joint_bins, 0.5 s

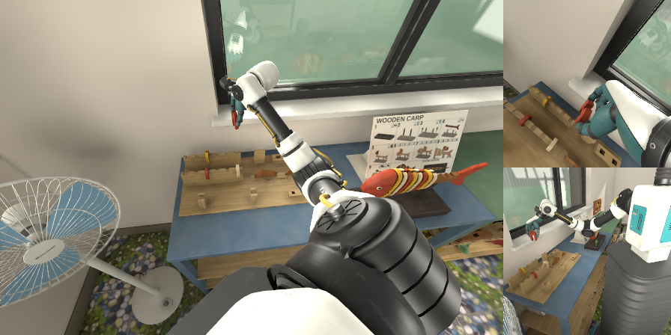R joints 30 40 96 36 -86 29, 546 -441 298, 8 21 -97, 93 -37 0, 26, tips 14 17 125, 15 72 125, 6 45 63, -10 43 56, -22 42 51. Torso joints 440. Base. Head -43 49. Camera 49 -60 740, 48 -44 -76, -68 -73 0

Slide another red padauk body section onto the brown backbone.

126 132 128 133 130 126 30 128 128 128 128 128 128 128 128 128 128 128 128 128 128 128 128 128 128 128 128 128
